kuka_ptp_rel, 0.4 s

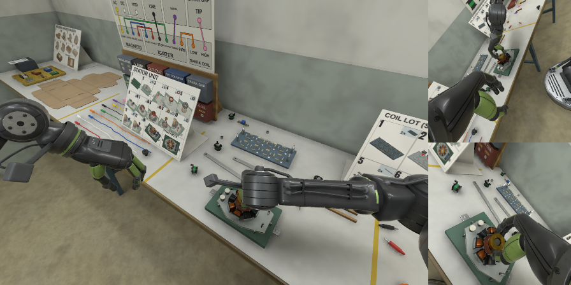R joints 74 28 -91 120 35 -94 98, 438 -50 877, 1 2 -100, 99 -12 1, 38, tips 14 18 124, 24 71 126, 6 71 126, -10 41 57, -22 41 52. L joints 84 81 -75 123 111 -65 -30, 360 251 1005, -1 1 -100, -36 93 1, 33, tips 15 -23 124, 24 -70 125, 6 -71 125, -10 -40 66, -22 -39 59. Torso joints 406. Base. Head 6 41. Camera 107 11 1382, 75 7 -66, 10 -100 0

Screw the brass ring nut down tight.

R: PTP_REL {A1 5.84, A2 11.28, A3 -4.83, A4 -0.54, A5 10.44, A6 34.78, A7 -40.82}
R: GRIP(52.7)
R: SET_thumb({thumb_x -0.1, thumb_y -8.6, thumb_z 0.1})
R: SET_index({index_x 0.2, index_y 8.8, index_z 0.2})
R: SET_middle({middle_x -0.1, middle_y 9.2, middle_z 0.3})
R: SET_ring({ring_x 0.2, ring_y -0.7, ring_z 3.9})
R: SET_little({little_x 0.7, little_y -2.1, little_z 4.7})
L: PTP_REL {A1 0.04, A2 -0.01, A3 0.04, A4 -0.20, A5 0.16, A6 -0.12, A7 -0.17}
L: GRIP(32.6)
SET_torso({t1 -0.9})
